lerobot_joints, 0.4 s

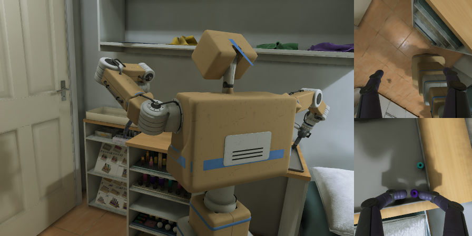R joints -49 111 -38 48 39 54 -166, 284 -720 7, 29 18 -94, 56 -83 1, 21, tips 0 -19 130, 0 18 130. L joints 122 26 -106 98 -84 25 -110, 409 217 136, 0 0 -100, 0 -100 0, 126, tips 0 75 146, 0 -74 147. Torso joints 388. Base. Camera -692 529 521, 88 -41 -25, -41 -91 5
{"right_j1.pos": -49.2, "right_j2.pos": 110.6, "right_j3.pos": -38.3, "right_j4.pos": 47.8, "right_j5.pos": 39.3, "right_j6.pos": 53.9, "right_j7.pos": -165.8, "right_grip.pos": 17, "right_thumb_x.pos": 0.0, "right_thumb_y.pos": -19.4, "right_thumb_z.pos": 130.1, "right_index_x.pos": 0.0, "right_index_y.pos": 18.2, "right_index_z.pos": 129.7, "left_j1.pos": 121.7, "left_j2.pos": 25.5, "left_j3.pos": -105.6, "left_j4.pos": 97.6, "left_j5.pos": -83.8, "left_j6.pos": 24.7, "left_j7.pos": -110.1, "left_grip.pos": 100, "left_thumb_x.pos": 0.0, "left_thumb_y.pos": 74.6, "left_thumb_z.pos": 146.0, "left_index_x.pos": 0.0, "left_index_y.pos": -74.0, "left_index_z.pos": 146.6, "t1.pos": 388.3, "forward.pos": 0.0, "left.pos": 0.0, "turn_left.pos": 0.0}

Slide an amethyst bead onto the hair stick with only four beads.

{"right_j1.pos": -50.0, "right_j2.pos": 110.1, "right_j3.pos": -36.9, "right_j4.pos": 47.1, "right_j5.pos": 38.8, "right_j6.pos": 54.9, "right_j7.pos": -166.0, "right_grip.pos": 9, "right_thumb_x.pos": 0.0, "right_thumb_y.pos": -15.2, "right_thumb_z.pos": 130.3, "right_index_x.pos": 0.0, "right_index_y.pos": 14.3, "right_index_z.pos": 130.8, "left_j1.pos": 121.7, "left_j2.pos": 25.5, "left_j3.pos": -105.6, "left_j4.pos": 97.5, "left_j5.pos": -83.9, "left_j6.pos": 24.7, "left_j7.pos": -110.2, "left_grip.pos": 100, "left_thumb_x.pos": 0.0, "left_thumb_y.pos": 74.6, "left_thumb_z.pos": 146.0, "left_index_x.pos": 0.0, "left_index_y.pos": -74.0, "left_index_z.pos": 146.6, "t1.pos": 388.2, "forward.pos": 0.0, "left.pos": 0.0, "turn_left.pos": 0.0}
